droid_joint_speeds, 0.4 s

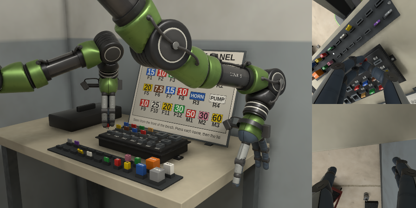R joints 18 38 40 -12 -116 -19, 569 -399 5, 0 0 -100, 100 0 0, 126, tips 0 -75 146, 12 74 147, -12 74 147. L joints -31 8 100 -31 -102 -110, 465 29 88, -15 -10 -98, 66 73 -17, 0, tips 0 3 143, 12 -7 147, -12 0 144. Torso joints 753. Base. Camera -225 -773 376, 73 64 -22, 66 -75 -1

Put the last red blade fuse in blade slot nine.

[0.00, -0.01, 0.03, 0.00, -0.01, -0.01, 0.00, 0.000, 0.000, 0.000, 0.000, 0.000, 0.000, 0.000, 0.000, 0.000, 0.12, 0.12, -0.24, 0.05, 0.04, 0.00, 1.00, 0.000, 0.003, 0.000, 0.000, 0.003, -0.003, 0.000, 0.000, 0.000, 0.000, 0.000, 0.000, 0.000]
